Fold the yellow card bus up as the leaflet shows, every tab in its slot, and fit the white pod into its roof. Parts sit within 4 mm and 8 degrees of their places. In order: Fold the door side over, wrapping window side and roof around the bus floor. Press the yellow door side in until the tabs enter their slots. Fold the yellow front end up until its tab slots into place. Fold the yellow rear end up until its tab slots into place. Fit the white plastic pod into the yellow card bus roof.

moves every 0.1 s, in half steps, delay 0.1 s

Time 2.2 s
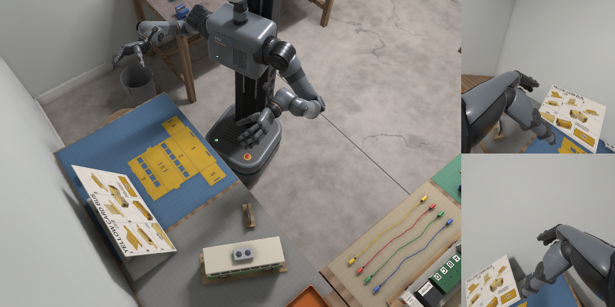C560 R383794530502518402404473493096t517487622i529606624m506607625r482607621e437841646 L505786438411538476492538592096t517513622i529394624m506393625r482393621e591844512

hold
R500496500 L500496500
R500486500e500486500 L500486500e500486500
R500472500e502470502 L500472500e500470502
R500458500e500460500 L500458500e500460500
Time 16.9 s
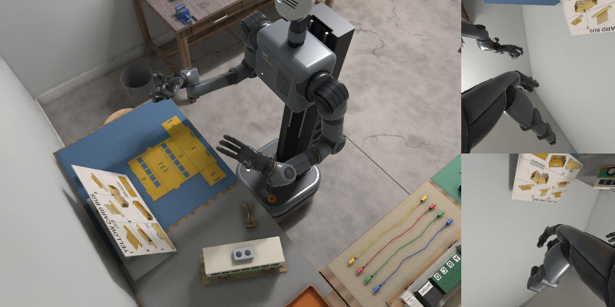C560 R417773480435426481503522403026t517517608i527576609m506544575r487540567e520828556 L497765400446423467563488423096t517513622i529394623m506393625r482393621e602826453

R497518466454472446500 L498518531577538491500
R495518466454472446500 L497520533577538489500
R493520467455472444500 L495520533575540485500
R493524465457470444500 L494524531572540483500
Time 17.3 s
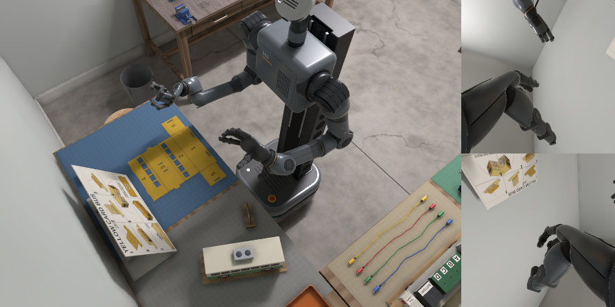C560 R415779472411457487525476406026t517517608i527576609m506544575r487540567e523829548 L495770407424459449537538415096t517513622i529394623m506393625r482393621e610824456

R493528465459468443500 L496526531572540481500
R490532463461468443500 L496530529569540478500
R488534461465468440500 L494532531567540474500
R486540458471466438500 L492536529562540469500
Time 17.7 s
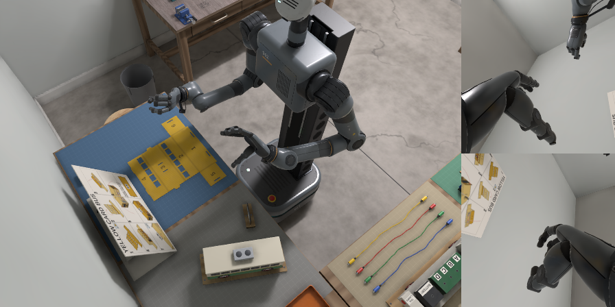C560 R413788463404493473526439425026t517517608i527576609m506544575r487540567e521829545 L493778414407498464524572435096t517513622i529394623m506393625r482393621e621818448

R485544454475464437500 L492538529560538465500
R483550450482464436500 L490542530557538459500
R482556448489464437500 L489544532552536456500
R480558448499468436500 L487548532549534450500
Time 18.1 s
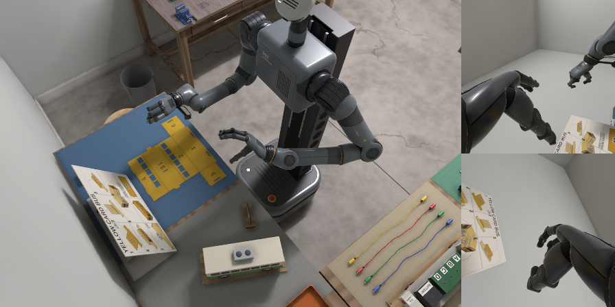C560 R410799453417526451512422438026t517517608i527576609m506544575r487540567e508828550 L491788421406532493532585457096t517513622i529394623m506393625r482393621e629806426

R480560448509470436500 L485554533548532444500
R480560448519476439500 L483558533550526442500
R480562448528484441500 L482560531552520440500
R480562446532494443500 L484562531556512439500
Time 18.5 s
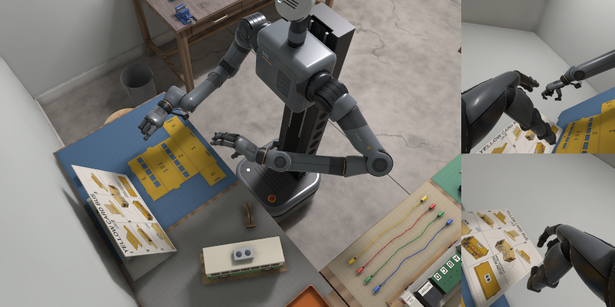C560 R407814442446565446487430430026t517517608i527576609m506544575r487540567e486821554 L488801430429564530561577479096t517513622i529394623m506393625r482393621e623786401

R480564446534502444500 L484566529560504441500
R482564446536512444500 L486570530562496442500
R484564446537524446500 L487572532560492443500
R486564445535534452500 L487576536555488445500
